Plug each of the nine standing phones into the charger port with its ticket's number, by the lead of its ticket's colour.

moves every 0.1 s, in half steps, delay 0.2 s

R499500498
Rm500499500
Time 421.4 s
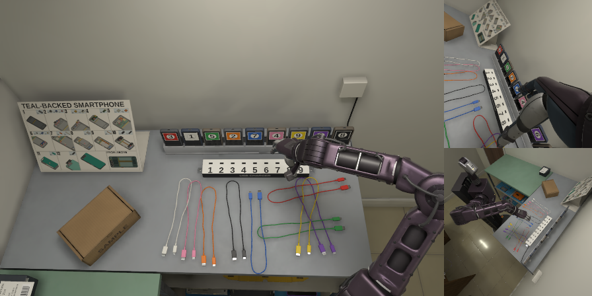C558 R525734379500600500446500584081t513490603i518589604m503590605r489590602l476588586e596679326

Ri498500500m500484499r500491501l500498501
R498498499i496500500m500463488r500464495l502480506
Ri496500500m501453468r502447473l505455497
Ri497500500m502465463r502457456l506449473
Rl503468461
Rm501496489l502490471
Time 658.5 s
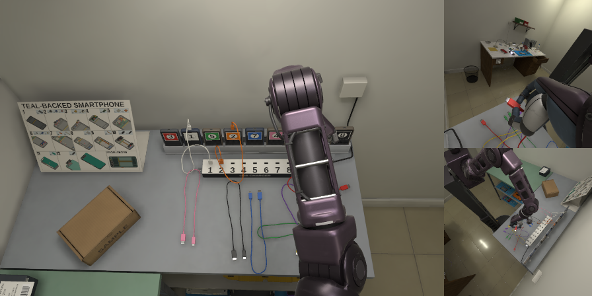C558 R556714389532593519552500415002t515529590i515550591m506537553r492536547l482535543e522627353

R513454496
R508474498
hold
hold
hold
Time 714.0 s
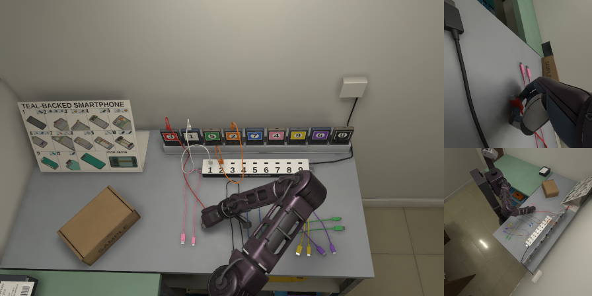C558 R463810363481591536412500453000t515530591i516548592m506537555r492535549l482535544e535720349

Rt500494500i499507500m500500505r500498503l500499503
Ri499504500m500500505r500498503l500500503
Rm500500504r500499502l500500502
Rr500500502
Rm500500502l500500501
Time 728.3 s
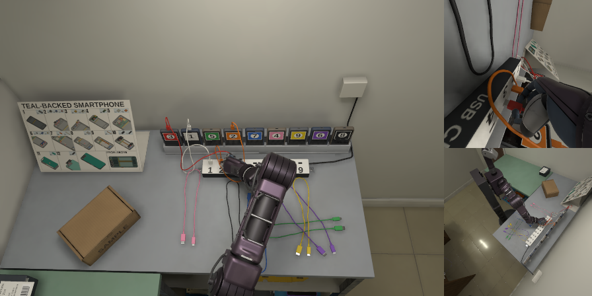C558 R484795417499551586400494502006t514526590i515551592m506538555r491535549l482534544e517710357

Rt502515493i503485492l500501500
Rt504525484i506477482m500500501r500499501l500500501
R500502500501500502500t506531476i508472474m500499500r500499500l500500501
R500506500500500506500t506531475i508472473m500500499r500500499l500500499
R502508499501500510500t506531475
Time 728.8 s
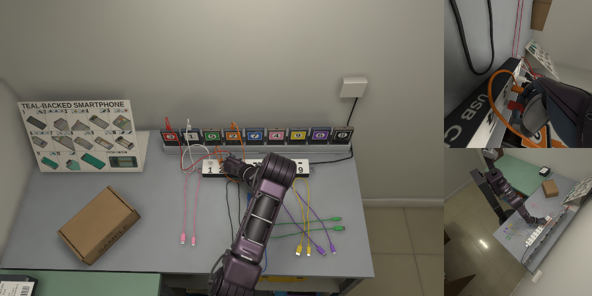C558 R484795417499551586400494502005t514526590i515550592m506538554r491536548l482535544e517710357

R501510498501500510500r500501499
R501512498500500508500i508469472
R502514499
R500514500
hold
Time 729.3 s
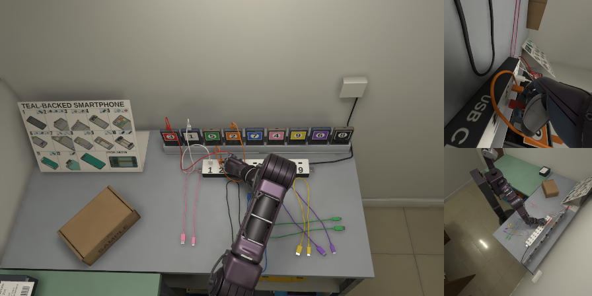C558 R485795417495550587401486502003t513530589i515554592m506538553r491536547l481535543e517712358

Rt508526479i509467471
hold
hold
hold
R497506497
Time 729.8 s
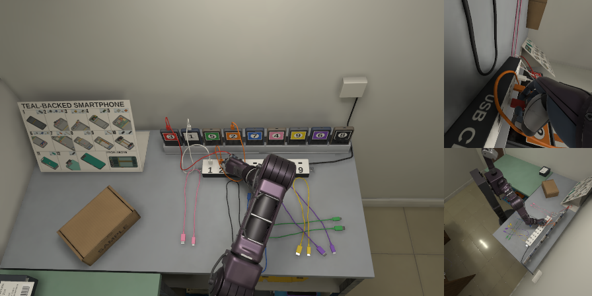C558 R485796417495550586401486502002t512532589i514555592m506538553r491536547l481535543e517713358

R497506497499502498500
R499506496499506498500
R499508496498510501500
R499512496498514501500
R499514496500514500500
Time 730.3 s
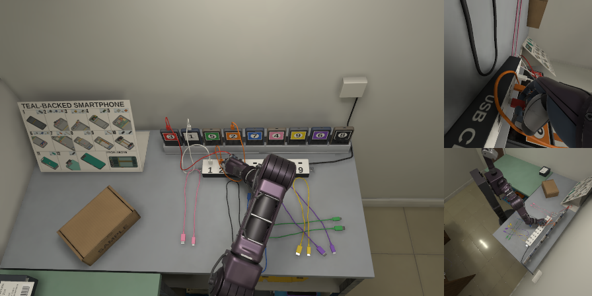C558 R485797417497550587401486505001t512533589i514556592m506538553r491536547l481535543e517713358

R499516496499512498500
R499516496499498498500
R499516498498480499500
R499516498498476499500
R499518496497488497500
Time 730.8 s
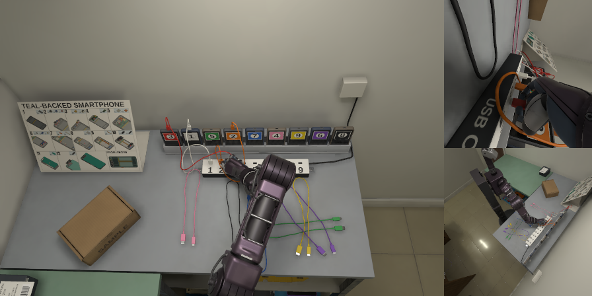C558 R486797417502549587402485510001t511534588i514557592m506538553r491536547l481535543e517714359

R499518496497500497500
hold
hold
R499516496498504499500
R501516496499508498500
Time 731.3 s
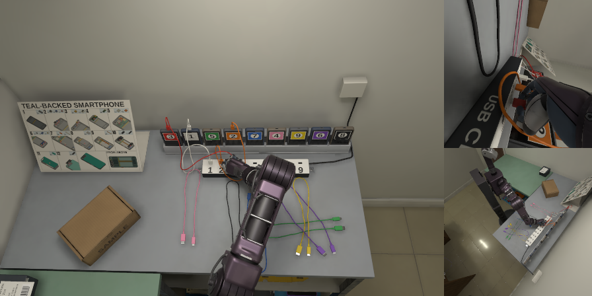C558 R486797417496550587401485504000t510534588i514557592m506538553r491536547l481535543e517714359

R499518496499512496500
R499520496497514497500
R499518496497514497500
R501518496
R501516498499490498500
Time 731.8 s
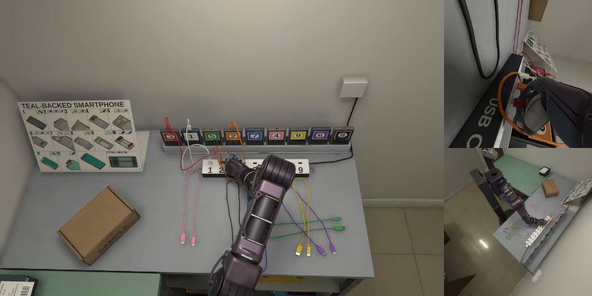C558 R486798417503550587402485512000t510535588i514557592m506538553r491536547l481535543e517715359

R501512498499476498500
R501514498
R501514496498494499500
Rt508523481m500500499
hold
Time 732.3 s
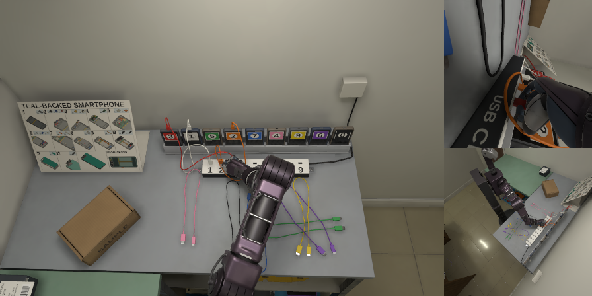C558 R486799418497549587401485505000t511535587i514558592m506538553r492536547l481535543e517716359

R499514496497500497500
hold
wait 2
R499504498
R499496498
hold
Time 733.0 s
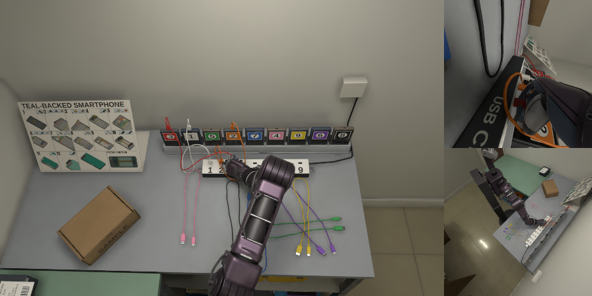C558 R486799417498550587401485506000t510535587i514558592m506538553r492536547l481535543e517716359

R499496498
hold
hold
R495498497t508521483i508467476m500500501
R493500498t505510493i505476487m500498503r500499503l501499502
Rt503495501i501491497m500499508r500498507l500499504
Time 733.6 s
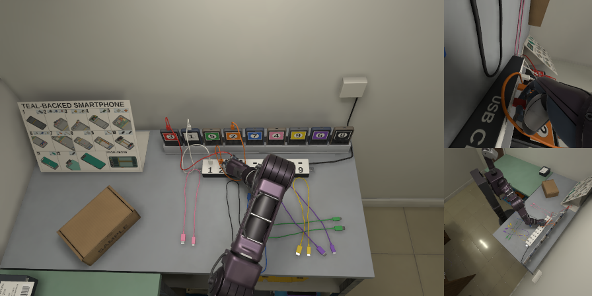C558 R486799417498551586401486506001t511535588i514558592m506538553r491536547l481535543e517714359

Rt502490503i500499499m500500506r500499505l500499504
Rt503491502m500500505
Rt502492502m500500503r500500502
Rt501497501l500500501
Rt500501500m499500502
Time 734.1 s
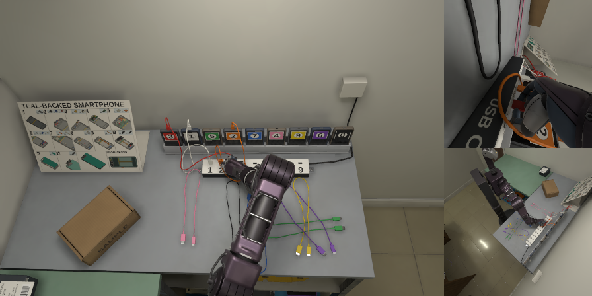C558 R485799417498551586401486506008t514525590i514556592m506537560r492535553l481534547e517715359

Rr500500501l500500501
R498496492t499499500i500501500m500500502l501500501
R500488479l501499502
R499474456496502499500t500498500
R498456432487504500500m500500499r500499501
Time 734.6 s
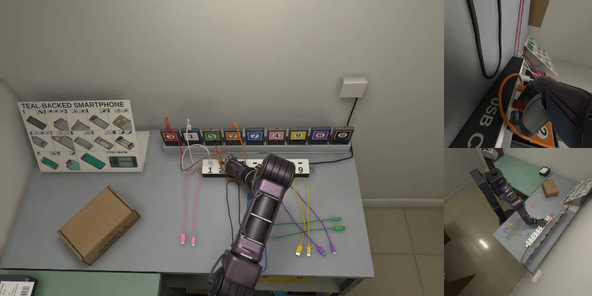C558 R485798417498551586401486506011t515523591i514557592m505537563r492534555l482534548e517714359

R496442413472508498500
R495432403455512497500
R483446403445512498500
R462470409441512499500
R442498420439508500500e475454479
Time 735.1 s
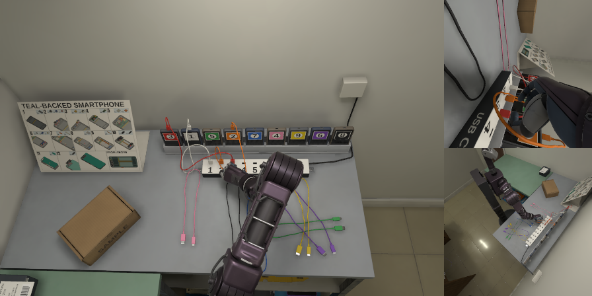C558 R485788401503564577401489513013t514521591i514558592m505537562r492533556l482533550e519697350

R432512427437506500500
R429520432437502500500
R429520432438498502500
R429520434439496506500
R430520436441494506500
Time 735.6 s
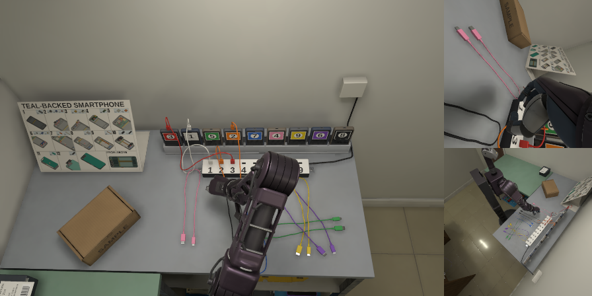C558 R473788380508593536403499523013t514521591i514558592m505537562r492533556l482533550e515686344

R432522435441492506500
R432522435442488507500
R432522435440486510500
R435520438442482509500
R438524442447482510500
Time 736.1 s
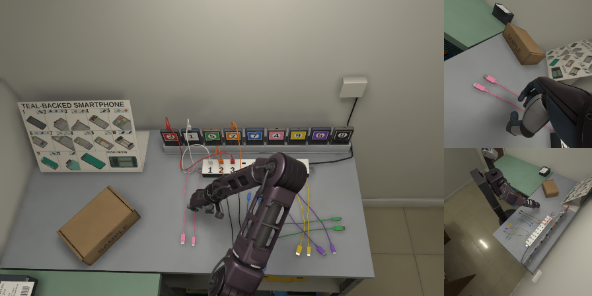C558 R456793363503599487402505517013t514521591i514558592m505537562r492533556l482533550e521700351

R444532448455482510500
R459540462467488508500
R479542479482494503500
R493534492
R499518496
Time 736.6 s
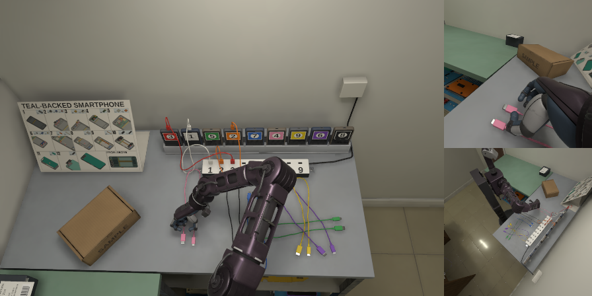C558 R442800349500585448400501502013t514521591i514558592m505537562r492533556l482533550e516723361

hold
hold
R491510499
R484518496
R484524496
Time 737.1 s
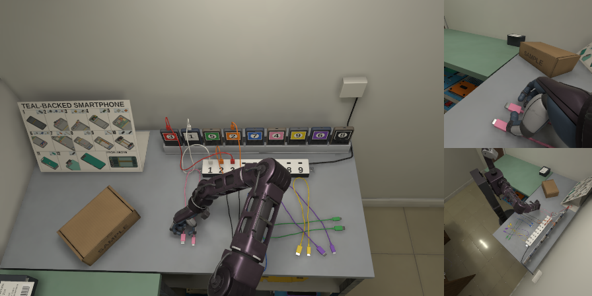C558 R442804348500584445400500501013t514521591i514558592m505537562r492533556l482533550e514726362

R489522497500504500500
R491514499500506500500
R493506498500508500500
R493500498502508499500
R493500498502508499500
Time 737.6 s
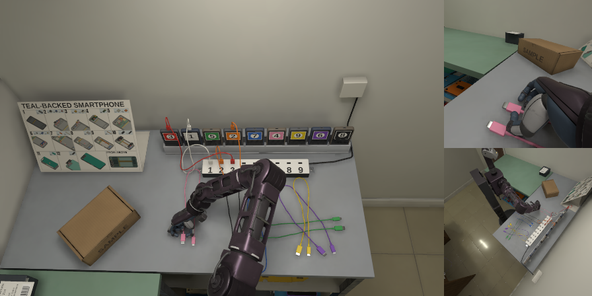C558 R439809348498584445400500503013t514521591i514558592m505537562r492533556l482533550e511730363

R491500499500506500500
R491502499500506500500
R493508498
R498512499
R499510498
